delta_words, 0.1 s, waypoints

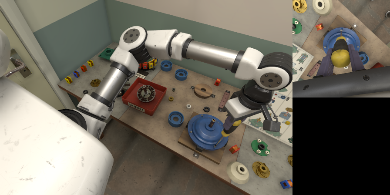R 274 466 270, -1 100 0, -94 -1 -33, 30. Base. Camera 1499, 0 77 63, 100 1 0

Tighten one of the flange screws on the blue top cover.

R left 3 near 1 tipaway 1 ccw 54 close 10 B500500500
